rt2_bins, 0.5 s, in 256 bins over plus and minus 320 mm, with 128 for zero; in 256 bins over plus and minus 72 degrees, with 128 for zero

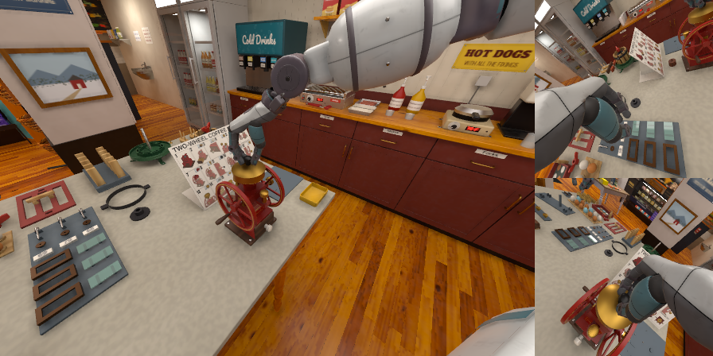R 667 -155 319, -3 1 -100, 69 72 -2, 16, tips 22 40 153, 34 76 154, 8 76 154. L 662 424 338, 1 0 -100, -85 53 0, 13, tips 22 -41 154, 34 -75 155, 9 -75 155. Base. Head -22 37. Camera 211 -33 600, 74 -30 -61, -38 -93 0

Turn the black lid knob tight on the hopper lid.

0 128 128 128 127 128 77 253 128 128 128 128 128 128 128 128 128 128 128 128 128 128 128 226 128 128 128 128 128 128 128 128 128 128 128 128 128 128
